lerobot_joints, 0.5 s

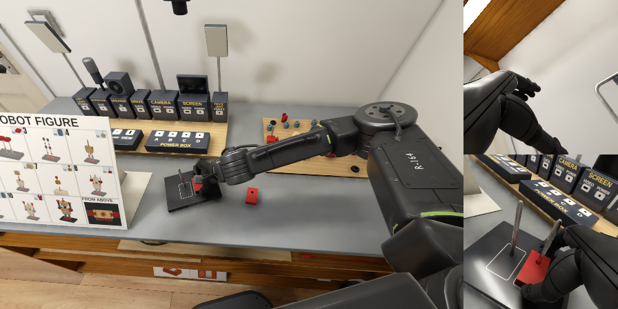R joints 85 35 -107 120 35 -53 106, 459 12 863, -6 39 -92, 99 16 0, 45, tips 13 10 105, 20 68 105, 6 68 105, -9 36 47, -18 35 43. L joints 136 87 -114 130 17 -33 90, 520 283 1261, 87 -27 -41, -43 -4 -90, 81, tips 13 10 103, 18 -89 104, 3 -90 105, -11 -90 102, -24 -88 86. Torso joints 675. Base. Head -12 48. Camera 130 -16 1344, 65 -14 -74, -21 -98 0
{"right_j1.pos": 85.0, "right_j2.pos": 34.7, "right_j3.pos": -107.2, "right_j4.pos": 120.2, "right_j5.pos": 34.5, "right_j6.pos": -53.1, "right_j7.pos": 105.6, "right_grip.pos": 56, "right_thumb_x.pos": 13.5, "right_thumb_y.pos": 10.1, "right_thumb_z.pos": 104.6, "right_index_x.pos": 19.7, "right_index_y.pos": 67.7, "right_index_z.pos": 105.5, "right_middle_x.pos": 6.1, "right_middle_y.pos": 67.5, "right_middle_z.pos": 105.3, "right_ring_x.pos": -8.7, "right_ring_y.pos": 35.9, "right_ring_z.pos": 46.8, "right_little_x.pos": -18.5, "right_little_y.pos": 35.4, "right_little_z.pos": 42.7, "left_j1.pos": 136.3, "left_j2.pos": 86.6, "left_j3.pos": -113.6, "left_j4.pos": 130.2, "left_j5.pos": 17.4, "left_j6.pos": -33.2, "left_j7.pos": 89.6, "left_grip.pos": 100, "left_thumb_x.pos": 12.7, "left_thumb_y.pos": 10.4, "left_thumb_z.pos": 103.3, "left_index_x.pos": 17.7, "left_index_y.pos": -89.1, "left_index_z.pos": 104.2, "left_middle_x.pos": 3.3, "left_middle_y.pos": -89.6, "left_middle_z.pos": 105.2, "left_ring_x.pos": -10.5, "left_ring_y.pos": -90.1, "left_ring_z.pos": 102.1, "left_little_x.pos": -23.6, "left_little_y.pos": -87.9, "left_little_z.pos": 85.7, "t1.pos": 675.5, "forward.pos": 0.0, "left.pos": 0.0, "turn_left.pos": 0.0, "pan.pos": -12.4, "tilt.pos": 48.0}

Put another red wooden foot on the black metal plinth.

{"right_j1.pos": 83.9, "right_j2.pos": 34.0, "right_j3.pos": -106.4, "right_j4.pos": 120.7, "right_j5.pos": 33.1, "right_j6.pos": -56.7, "right_j7.pos": 108.9, "right_grip.pos": 37, "right_thumb_x.pos": 14.9, "right_thumb_y.pos": 29.8, "right_thumb_z.pos": 101.5, "right_index_x.pos": 19.0, "right_index_y.pos": 58.0, "right_index_z.pos": 104.4, "right_middle_x.pos": 5.3, "right_middle_y.pos": 57.6, "right_middle_z.pos": 103.9, "right_ring_x.pos": -8.8, "right_ring_y.pos": 36.1, "right_ring_z.pos": 46.4, "right_little_x.pos": -17.9, "right_little_y.pos": 35.0, "right_little_z.pos": 42.8, "left_j1.pos": 136.3, "left_j2.pos": 86.5, "left_j3.pos": -113.6, "left_j4.pos": 130.1, "left_j5.pos": 17.3, "left_j6.pos": -33.3, "left_j7.pos": 89.7, "left_grip.pos": 100, "left_thumb_x.pos": 12.7, "left_thumb_y.pos": 10.3, "left_thumb_z.pos": 103.3, "left_index_x.pos": 16.7, "left_index_y.pos": -89.1, "left_index_z.pos": 104.2, "left_middle_x.pos": 3.3, "left_middle_y.pos": -83.5, "left_middle_z.pos": 105.2, "left_ring_x.pos": -10.5, "left_ring_y.pos": -89.1, "left_ring_z.pos": 102.1, "left_little_x.pos": -23.7, "left_little_y.pos": -87.9, "left_little_z.pos": 85.7, "t1.pos": 675.4, "forward.pos": -0.1, "left.pos": -0.1, "turn_left.pos": 0.0, "pan.pos": -12.4, "tilt.pos": 48.0}
